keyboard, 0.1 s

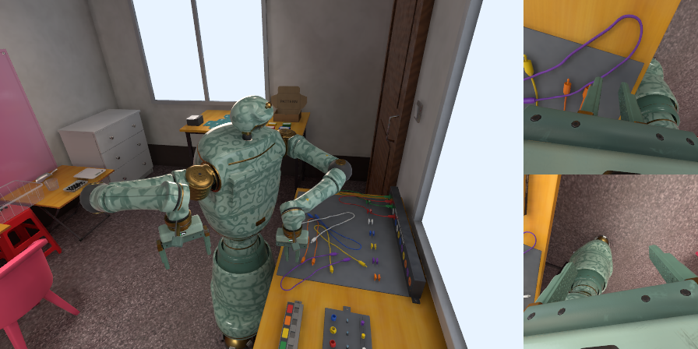R -245 601 615, 0 100 1, -91 1 -41, 110. L 75 796 789, 0 100 0, -98 0 19, 26. Base. Camera 860, -2 48 88, 100 5 0

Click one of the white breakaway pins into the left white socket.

L> d18 r1 w25 e6
